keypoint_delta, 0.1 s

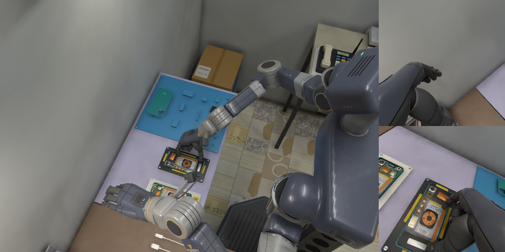R 47 1177 625, 6 95 -31, -94 16 31, 49, tips 15 3 124, 15 90 125, 6 44 75, -10 40 66, -22 39 60. L -119 871 319, -23 97 12, 85 26 -46, 96, tips 15 12 123, 21 -106 124, 4 -106 125, -12 -107 122, -28 -104 102. Base. Camera 2029, 3 84 55, 100 -4 0

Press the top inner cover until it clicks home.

R497501501504498498495500501t500500500i500500500m500500500l500500500 L500500500500500500500500500 B500500500
